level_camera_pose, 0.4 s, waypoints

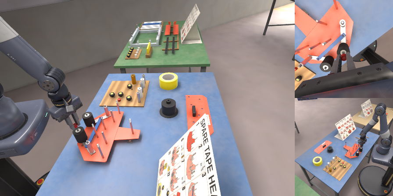R -355 506 513, 0 100 0, -54 0 -84, 17. Base. Camera 625, -6 61 79, 100 9 0
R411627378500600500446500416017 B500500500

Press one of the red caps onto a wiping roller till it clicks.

R412631378500600500446500416000
